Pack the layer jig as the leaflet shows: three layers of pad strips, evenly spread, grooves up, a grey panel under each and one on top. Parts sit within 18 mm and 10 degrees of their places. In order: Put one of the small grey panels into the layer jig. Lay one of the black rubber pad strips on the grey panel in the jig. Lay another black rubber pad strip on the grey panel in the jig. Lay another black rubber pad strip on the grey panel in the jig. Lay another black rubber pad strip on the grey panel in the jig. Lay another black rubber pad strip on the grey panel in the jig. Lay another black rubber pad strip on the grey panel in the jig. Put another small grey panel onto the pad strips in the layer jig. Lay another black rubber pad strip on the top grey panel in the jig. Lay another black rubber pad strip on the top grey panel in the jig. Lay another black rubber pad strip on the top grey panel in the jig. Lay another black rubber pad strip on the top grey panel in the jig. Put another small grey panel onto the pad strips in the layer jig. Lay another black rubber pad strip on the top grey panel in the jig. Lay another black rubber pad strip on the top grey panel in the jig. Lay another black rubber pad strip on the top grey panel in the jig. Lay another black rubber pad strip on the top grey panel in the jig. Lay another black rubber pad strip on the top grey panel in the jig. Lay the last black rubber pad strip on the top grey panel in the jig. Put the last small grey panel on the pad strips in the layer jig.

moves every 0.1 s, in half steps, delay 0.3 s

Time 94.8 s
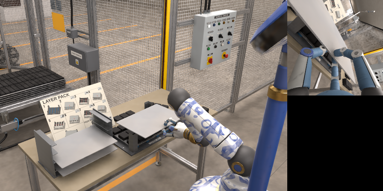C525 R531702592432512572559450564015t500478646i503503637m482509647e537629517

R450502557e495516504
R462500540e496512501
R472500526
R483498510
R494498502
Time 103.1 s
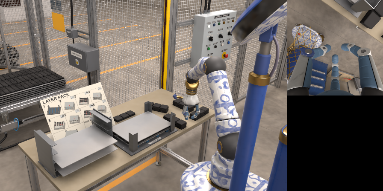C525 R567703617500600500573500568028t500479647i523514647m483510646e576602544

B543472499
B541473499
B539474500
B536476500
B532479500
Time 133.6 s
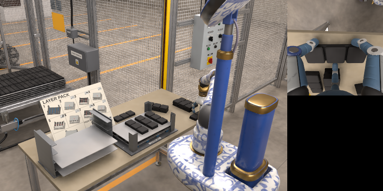C525 R603744694500600500403500474091t500446647i546527647m453527646e605646621

Rt500508500i493496500m507496500
Rt500512500i490494500m511494500
Rt500512500i490494500m510494500
Rt500512500i489494500m510494500
Rt500502499i497499499m504498499
Rt500505498i492497498m511493498
Rt500510497i486494496m518489495
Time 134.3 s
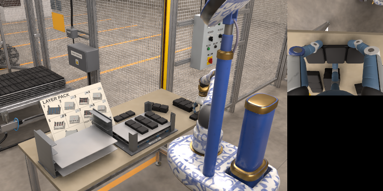C525 R603743694500600500403500474071t500457647i538521647m461522647e605646621

R499496498t500512497i485494496m519488495
R500474500500498500500t500514497i484494496m521487494
R500448500502496499500i487498497m521486494
R498418497500490500500i488500498m519487495
R491398494500482500500t500508498i488502498
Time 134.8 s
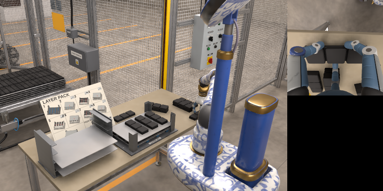C525 R603743694500600500404500474062t500462646i532515645m463522646e605645621

R478388487500474500500i487502498
R461390474497472500500
R442410461497472500500
R424432454498470501500i488502497m520487494
R409456443498468501500e482442466
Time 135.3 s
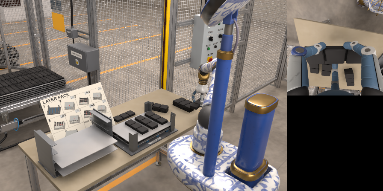C525 R600718692500600501409501459059t500465645i530515646m462522647e605630616

R398478436497468500500t500509498i489495496m521489495e480450470
R393494435498466501500
R391504433498464501500
R393508432498464501500
R392508431498464501500t500507498i487500497m520487495
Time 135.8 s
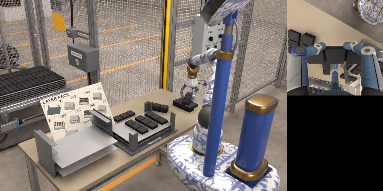C525 R576705678501600501425501434058t500465645i529514645m462522647e600612606

R393508432498464501500
R394508434498464501500
R394508434498464501500
R393506432500464500500
R394506434500466500500e456504505
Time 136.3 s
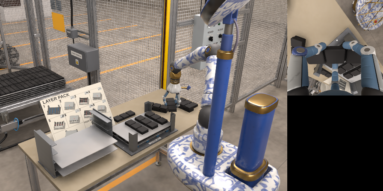C525 R547707659500600501451501413057t500466645i529513645m462522647e590604602

R394508434498466501500i487501497
R394508434498466501500
R394508434498466501500
R394510434498468501500
R395510435500470500500
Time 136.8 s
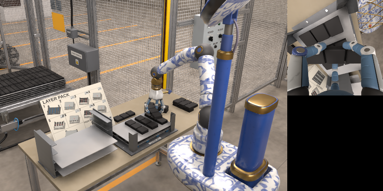C525 R518709641501600500483501401057t500466645i529513645m461522647e577604602

R398514436501472502500
R406518440500474503500
R423526450498480501500i487502497m521488494
R442530461500484500500
R466530478
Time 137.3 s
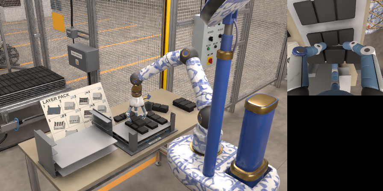C525 R489713623501600500512500401057t500466645i529514645m461521647e559609604

R487528492
R497518500
hold
hold
hold
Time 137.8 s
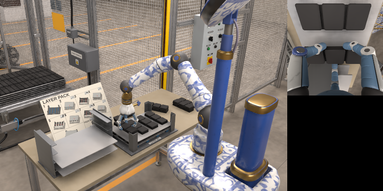C525 R478721616501600500522500402057t500466645i528514645m461521647e547616605

hold
R501518502500498503500
R502536503
R502538503
R500530500
R500518500e497514510
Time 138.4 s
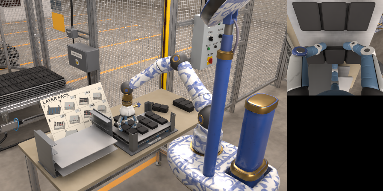C525 R478724616500600500522500403057t500466645i528514645m461521647e546617606

hold
R500500500
hold
Rt500505499i490501498m517491497
Rt500502499i497501499m506497499
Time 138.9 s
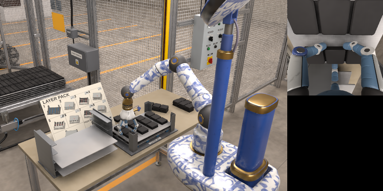C525 R478729616499600500523500403057t500467645i528515645m461522647e545621608

R500498500t500499500i501500500m499500500
R500496500t500499500i501501500m499500500
R500496500t500498500i501501500m499500500
R500494500t500497500i502502500
R500490500t500492501i507505501m497502500
R500480500t500488501i511509501m496504500
R500466500
R500444500t500495500m499501499
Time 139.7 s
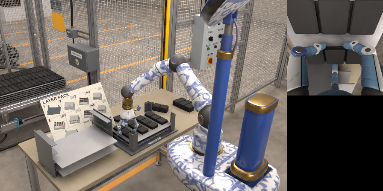C525 R478728616499600500523500403063t500464645i531515645m457524647e545621608

R500428500t500499500i501501500m502499499
R501426502m504498500
R500434500m504498500
R500450500m504498500
R500466500
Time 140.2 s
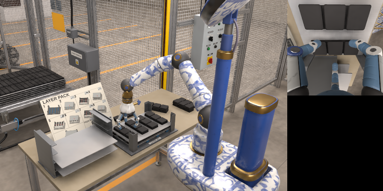C525 R478717616499600500523501403082t500453646i541523646m454526646e549614605

R500482500
hold
hold
R500500500
B497502500
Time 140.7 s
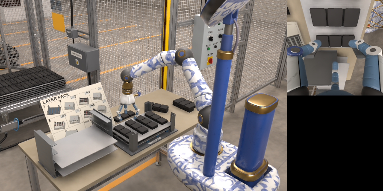C525 R478704616499600500522500403078t500453646i540523646m459524646e552609602

B492505500
B486509500
B480512500
B475516500
B470519499
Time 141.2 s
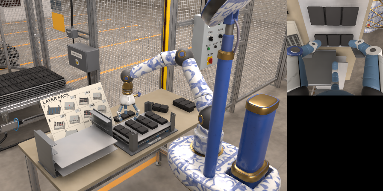C525 R479704614499600500523500403078t500453646i540523646m459524646e552609600

B466522499
B462524500
B459525500
B458526499
B456528499
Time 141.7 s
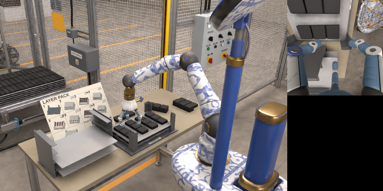C525 R482704595499600500522500403078t500453646i540523646m459524646e555609583

B456528500
B456528500
B457527500
B460525499
B463523499
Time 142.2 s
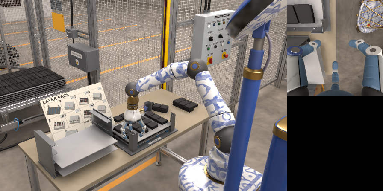C525 R487704568499600500522500403078t500453646i540523646m459524646e560609556

B466522500
B470519500
B475516500
B481512500
B486509500
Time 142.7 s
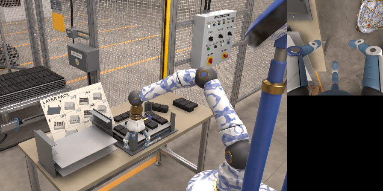C525 R492704544499600500522500402078t500453646i540523646m459524646e565609531

B492505500
hold
hold
hold
hold
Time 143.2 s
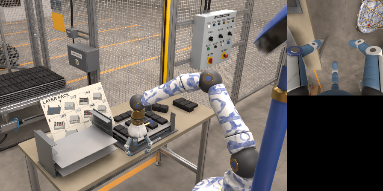C525 R494704534499600500522500402078t500453646i540523646m459524646e567609520

R496502501497512502500t500504500i496498500m504498500
R490504503492524506500t500510500i491495500m509495500
R484506505487538510500t500512500i490494500m510494500
R479508506484548512500t500512500i490494500m510494500
R476510505484554512500t500512500i490495500m510494500
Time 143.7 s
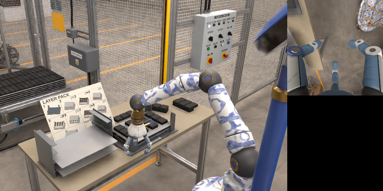C525 R493705535498600498516499401074t500455646i539522646m461523646e567610520

R475510506484558512500t500510500i491495500m510494500
R474510505483560510500t500503499i495498499m505497499
R476510505483560510500t500501500i499500500m501499500
R475510503484560509500t500501500i499499500m501499500
R475508503483560508500t500506499i493496498m507496498
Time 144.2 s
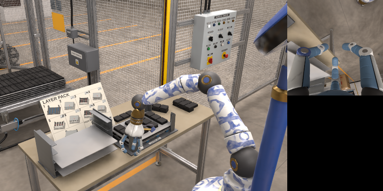C525 R486707536484598488469484406039t500473646i524514646m476514647e567612522

R475508503483560508500t500501500i500499500m501500500
R478510504486560508500t500502500i498499500m503499500
R477510502486560508500t500506498i493496497m507496497
R476510501486560508500t500501500i499500500m501499500
R474510502489560508500t500497501i503501501m497501501
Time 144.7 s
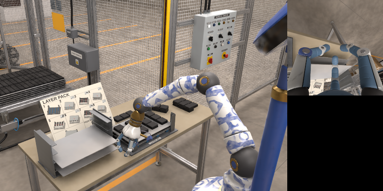C525 R479710537470594486425468442031t500476646i521512645m480512646e566613522

R475508503490560510500i505503503
R476510501490560513500
R476510501490560513500
R476510501491560514500
R476510501493558518500
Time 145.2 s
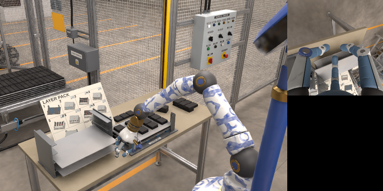C525 R472713538457590497410457496033t500475646i521512646m479512646e562610518

R473510500494558519500
R473512500494558522500
R473512500496556525500
R474510499497556530500
R472510499498554534500
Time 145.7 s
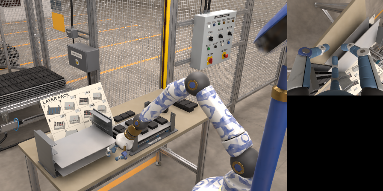C525 R465716539448584515427447543034t500475646i522513647m479512646e552607507

R473514500500550537500
R473516500503548540500
R473514500502544543500
R473514500501538549500
R473516500502534553500
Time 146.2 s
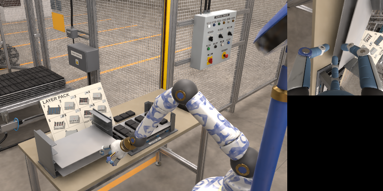C525 R456719541439566544481434573034t500475646i522513647m479512646e538610495

R473518500503528555500e454578509
R473516497505522554500
R476514498506516548500
R483512500504512539500
R487510500503508530500
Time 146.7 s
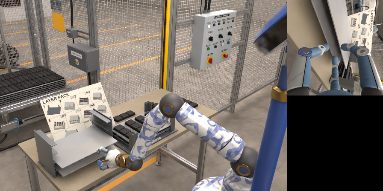C525 R448722542433534566536438570034t500475646i522513647m479512646e527625495

R490506500503504520500
R494504499503502510500
hold
hold
hold
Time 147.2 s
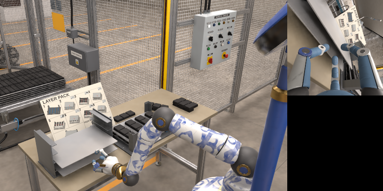C525 R444723542432513572559450564034t500475646i522513647m479512646e521641497

R488502514
R476504528
R472504533
R472502533
R474500529
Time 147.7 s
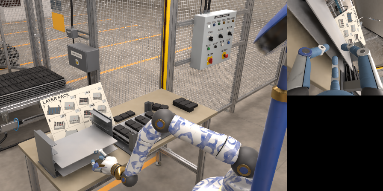C525 R442724544432512573559450563034t500475646i522513647m479512646e520643497

R478500524
R481498522
R486498518
R493500510
R497500502
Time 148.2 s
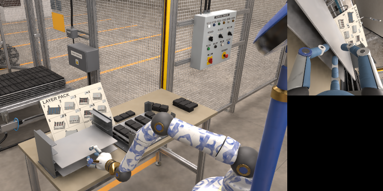C525 R435724552432512573559450563034t500475646i522513647m479512646e520647499

hold
hold
Rt500504500i492495499m505498500
Ri484491493
Ri483490491
Ri483490489m503499500
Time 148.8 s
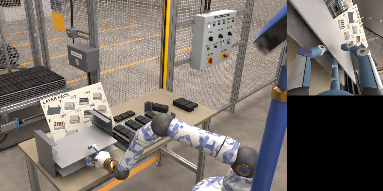C525 R434724554432512573559450563034t500475646i522513647m479512646e520649499

Ri485491488m504498500
Rt500501500i485491487m505498500
Rt500503500i485491487m507499500
Rt500505500i485492487m508501499
Rt500507498m509504497
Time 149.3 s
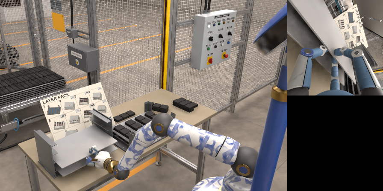C525 R434724554432512573559450563015t500477647i504502638m482509647e520649499

Rt500509497i485493487m510506496
Rt500510495m509508496
hold
R502496499
R508486491
R519478478
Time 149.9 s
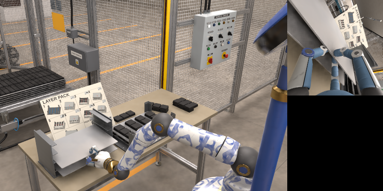C525 R434724554432512573559450564014t500479647i503503637m482510647e520649499

R538482457
R556492438
R573496424
R580498413
R577498416
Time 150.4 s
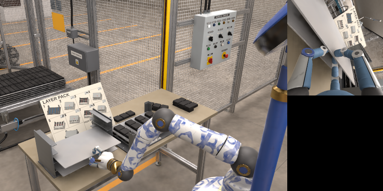C525 R440721547432513572559450564015t500480646i503504637m481510647e521643498

R570498426t500498500m503499499
R557496440t500497501m505498499
R547486455m508498498
R535460477t500501500m512502498
R530434497t500505499m517506497
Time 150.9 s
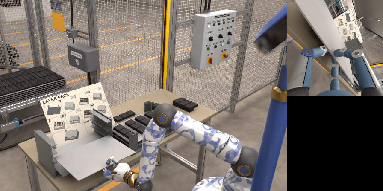C525 R460721525432513572558450564015t500478647i502503637m480508647e521634493

R537426520t500509497m518507495
R546432538
R563452561
R580472578
R589490586
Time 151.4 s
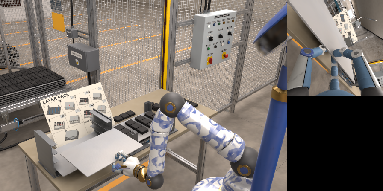C525 R471707524432513572559450564015t500476648i502502636m482508648e527622491

R592498586
R592498586
R593500585
R593500585
R592500586
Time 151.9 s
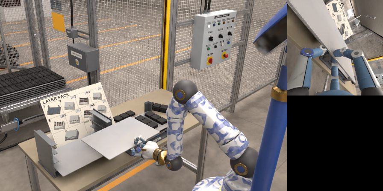C525 R494702545432513573559450564015t500477647i502503637m482509648e540613501

R593500588
R591500589e548508544
R583500595e544512539
R570502600e541516539
R543504608e532520533
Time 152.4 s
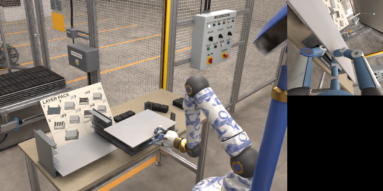C525 R519702569432512573559450563015t500477647i502503637m482509648e554613515

R511502609e517524527
R474504606e500528520
R448504598e486532515
R441504579e483530510
R445502561e483526508
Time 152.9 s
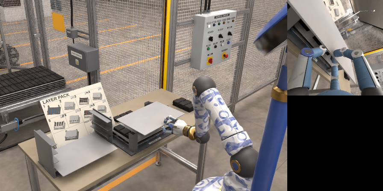C525 R531703598432512572559450564015t500477647i502503637m482509648e563618525

R458500541e485518504
R469500525
R482500513
hold
R499498498
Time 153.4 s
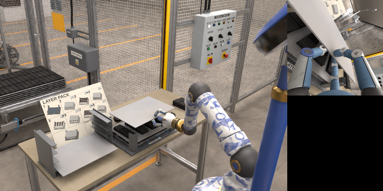C525 R518704616432512573559450563015t500477647i502503637m482509648e560626529

hold
hold
hold
R500516500498502501500
R500532500497506500500
R500538500498504497500
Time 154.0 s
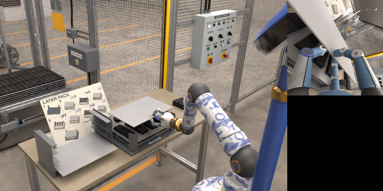C525 R516704617433512573559450563015t500477647i502503637m482509648e559627529

R499534498498502497500
R499532498496502498500
R499532498496500498500
R500532500496500495500
R501532502496500495500
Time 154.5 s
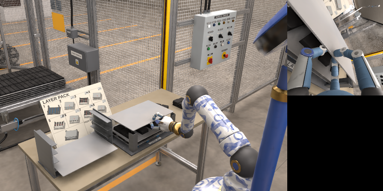C525 R517711617435515574560451563015t500477647i502503637m482509648e558632530

R500528500496500498500
R502524499496500498500
R502514499
hold
hold
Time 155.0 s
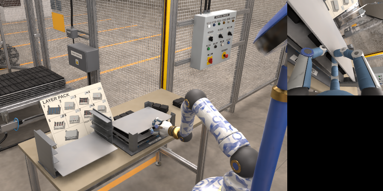C525 R516720618436520574559451565015t500477647i502503637m482509648e557637532

hold
Rt500504498i511506503m502502498
Rt500505497i509505500m503502497
Rt500506497i508505499m504502496
Rt500502500i509505500m502502498
Rt500498501i513507503m500501500
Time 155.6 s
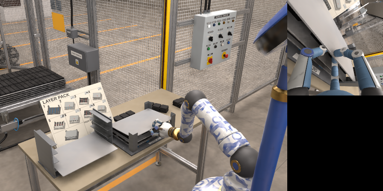C525 R516722617436521574558452565015t500478647i504503637m483509647e557638533

Rt500497502i512507505m498499503
Rt500497501m498496503
Ri503502502m499494503
Rm500497501
Rm500501500
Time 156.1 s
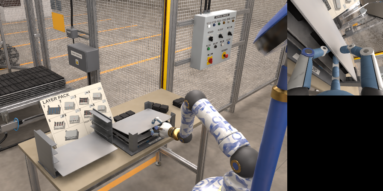C525 R516722617436521574559452565026t500481646i520513639m484511645e557638533

Rt500500501
Rm500503499
hold
R502498496
R507498492t500500499e495498496
R510500490
R510502487
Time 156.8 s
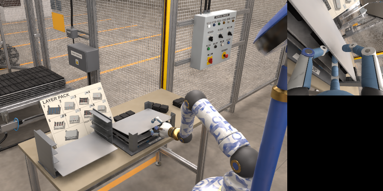C525 R516722617436521574558452565029t500479647i523515641m483509647e557638533

R512506489
R510512490
R510516490
R510518490
R514512485
